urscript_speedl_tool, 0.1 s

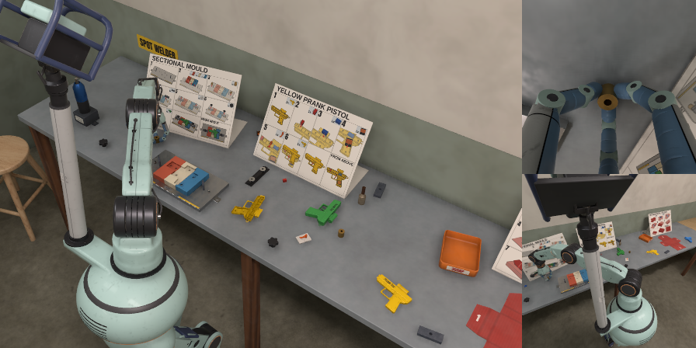R -433 1426 1733, -1 100 0, 62 1 79, 16, tips 0 -17 147, 13 8 146, -14 8 146. Base. Camera 1444, 0 68 73, 100 0 0

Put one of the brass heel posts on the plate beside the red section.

speedl(in_tool([0.001, 0.001, -0.091, 0.00, 0.00, 0.00]), a=5)
rq_move(253)
set_thumb([0.000, 0.000, 0.000])
set_index([0.000, 0.000, 0.000])
set_middle([0.000, 0.000, 0.000])
set_base([0.000, 0.000, 0.00])
